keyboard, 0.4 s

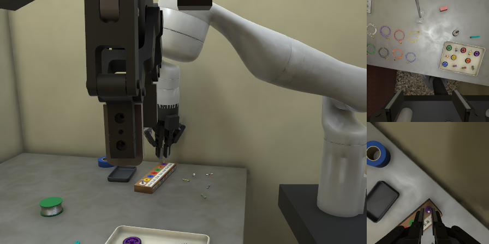R -60 305 925, -7 99 12, 86 0 51, 14. L -35 61 239, 0 100 0, 1 0 100, 85. Camera 368, 0 23 97, 100 0 0

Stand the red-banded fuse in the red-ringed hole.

R> a7 r17 s23 k1 q22 l1
